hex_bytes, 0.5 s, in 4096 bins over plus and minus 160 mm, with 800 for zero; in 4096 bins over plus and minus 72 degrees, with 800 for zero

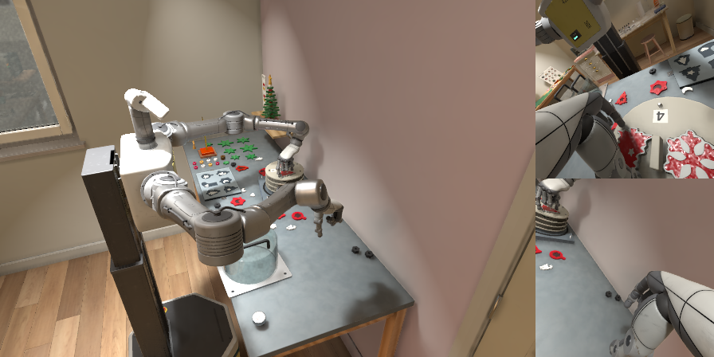R 174 755 901, 0 100 0, 71 0 70, 38, tips 13 14 134, 16 88 135, 7 47 80, -11 43 71. L 60 890 1518, 0 100 0, 70 0 71, 50, tips 11 -3 134, 16 -93 135, 7 -47 75, -11 -45 66. Base. Camera 1845, -2 52 85, 100 3 0

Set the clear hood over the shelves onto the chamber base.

800800800800800800A2A8008008008008008008008008008008008008047FD6018008008008598087DE8018008008008007FC81F80180C81F800800800
